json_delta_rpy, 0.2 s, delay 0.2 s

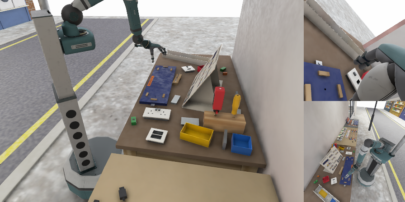R 613 -8 128, 28 -14 -95, 95 15 26, 96, tips 15 -12 123, 23 106 124, 6 106 125. Base. Camera -127 -1294 688, 39 75 -54, 88 -48 -3

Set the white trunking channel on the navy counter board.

{"base": {"forward": 54.6, "left": 1.3, "turn_left": 2.9}}
